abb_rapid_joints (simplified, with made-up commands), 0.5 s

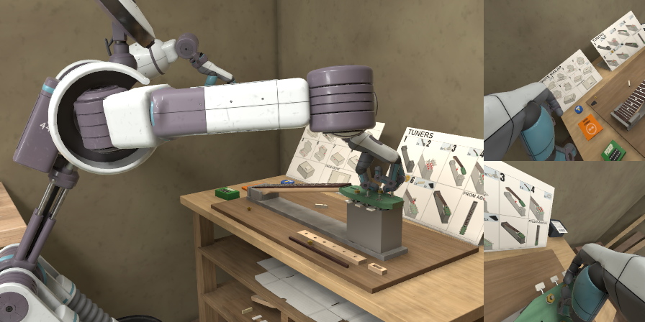R joints 125 43 -104 109 58 -93 111, 763 -199 168, 0 0 -100, 72 -69 0, 0, tips 24 43 133, 27 73 136, 9 54 80. L joints 116 97 -68 121 85 -73 26, 563 518 351, 0 0 -100, -100 0 0, 42, tips 22 -16 147, 21 -101 148, 9 -55 93. Torso joints 426. Base. Camera -19 -1274 566, 33 92 -23, 94 -35 -4
T_ROB_R: MoveAbsJ [125.5,43.0,-103.8,108.5,57.6,-93.1,110.8], v10, fine, tool0;
T_ROB_R: g_MoveTo 0.0;
T_ROB_R: Set_thumb [24.1,43.5,133.1];
T_ROB_R: Set_index [26.9,72.5,135.8];
T_ROB_R: Set_middle [9.0,54.3,79.6];
T_ROB_L: MoveAbsJ [115.6,97.0,-67.9,121.2,84.7,-72.6,26.1], v10, fine, tool0;
T_ROB_L: g_MoveTo 41.6;
T_ROB_L: Set_thumb [21.8,-15.6,146.8];
T_ROB_L: Set_index [21.5,-100.6,148.4];
T_ROB_L: Set_middle [8.9,-54.6,92.8];
Set_torso [426.0];
Set_base [0.0,0.0,0.0];

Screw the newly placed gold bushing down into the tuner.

T_ROB_R: MoveAbsJ [128.1,54.1,-106.4,110.3,62.4,-56.4,56.1], v100, fine, tool0;
T_ROB_R: g_MoveTo 4.1;
T_ROB_R: Set_thumb [24.1,41.0,133.1];
T_ROB_R: Set_index [25.9,75.6,134.8];
T_ROB_R: Set_middle [9.0,54.2,85.7];
T_ROB_L: MoveAbsJ [115.8,96.9,-67.6,121.1,84.9,-72.9,26.0], v10, fine, tool0;
T_ROB_L: Set_thumb [20.9,-16.4,146.6];
T_ROB_L: Set_index [21.4,-100.5,148.4];
T_ROB_L: Set_middle [8.9,-54.6,92.3];
Set_torso [423.5];
